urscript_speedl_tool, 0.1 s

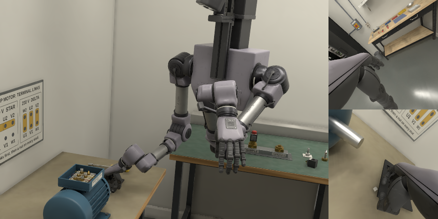R -184 863 1753, 1 100 5, -92 -1 40, 11, tips 15 28 108, 22 65 109, 5 43 74, -11 40 66, -27 38 60. L 209 461 1170, 0 100 0, -5 0 100, 96, tips 15 12 123, 26 -105 124, 5 -106 125, -16 -106 122, -40 -102 103. Base. Camera 883, 2 26 97, 100 -7 0

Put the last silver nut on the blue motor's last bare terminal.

speedl(in_tool([0.008, 0.004, -0.006, -0.12, -0.67, 0.03]), a=5) # right
rq_move(225) # right
set_thumb([0.000, 0.000, 0.000]) # right
set_index([0.000, 0.000, 0.000]) # right
set_middle([0.000, 0.000, 0.000]) # right
set_ring([0.000, 0.000, 0.000]) # right
set_little([0.000, 0.000, 0.000]) # right
speedl(in_tool([0.000, 0.000, 0.000, 0.00, 0.00, 0.00]), a=5) # left
rq_move(0) # left
set_thumb([0.000, 0.000, 0.000]) # left
set_index([0.000, 0.000, 0.000]) # left
set_middle([0.000, 0.000, 0.000]) # left
set_ring([0.000, 0.000, 0.000]) # left
set_little([0.000, 0.000, 0.000]) # left
set_base([0.000, 0.000, 0.00])
